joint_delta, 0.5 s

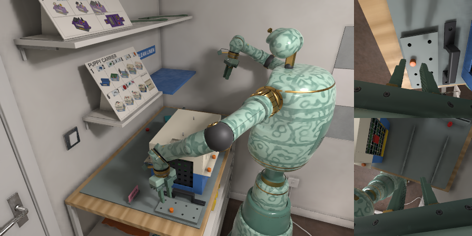R joints 91 44 -61 108 -133 129 147, 443 -182 1278, 16 19 -97, 77 -64 0, 31. L joints 60 94 -91 93 110 -75 18, 256 589 968, -13 1 -99, -6 -100 0, 30. Torso joints 458. Base. Camera -286 1127 1728, 59 -67 -45, -76 -65 -1

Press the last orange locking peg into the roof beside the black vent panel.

L471517471525463568468500 B500500500
